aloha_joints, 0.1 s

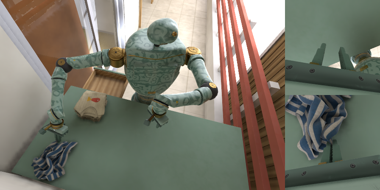R joints 85 87 -98 87 87 -52 49, 472 -623 854, 40 -20 -89, -44 -90 1, 3. L joints 105 4 -80 80 139 -126 61, 481 -35 1051, 0 0 -100, -87 -49 0, 36. Torso joints 287. Base. Camera 821 -174 1811, -57 9 -82, 8 100 5
[1.840, 0.066, -1.403, 1.398, 2.423, -2.202, 1.067, 0.32, 1.485, 1.515, -1.714, 1.517, 1.524, -0.909, 0.858, 0.03, 0.287, 0.000, 0.000, 0.000]

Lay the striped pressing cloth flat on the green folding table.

[1.840, 0.067, -1.403, 1.400, 2.422, -2.201, 1.068, 0.32, 1.458, 1.596, -1.725, 1.636, 1.295, -0.788, 1.018, 0.03, 0.287, 0.000, 0.000, 0.000]
